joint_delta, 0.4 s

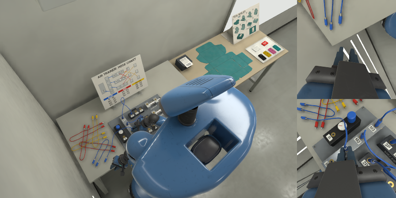R joints -32 -16 117 15 -64 -24, 380 38 67, 38 52 -76, 81 -58 1, 11. L joints 0 -41 139 -28 -83 -52, 240 321 91, 23 47 -85, -72 -50 -48, 22. Torso joints 709. Base. Camera -169 431 1586, 38 -37 -85, -65 -76 4

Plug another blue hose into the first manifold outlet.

R500501476501514495489 L502503499501498497500 B500500500
